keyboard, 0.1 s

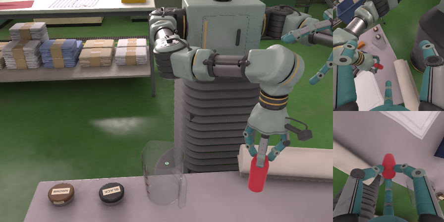R 232 495 584, 0 100 -2, -99 0 -11, 29, tips 0 -21 146, 19 11 146, -21 12 147. L 320 278 722, -78 62 7, -1 -11 99, 142, tips 0 82 147, 71 -41 147, -71 -41 147. Camera 677, 0 53 85, 100 1 0

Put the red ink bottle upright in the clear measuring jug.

R> a18 r12 w6 x15
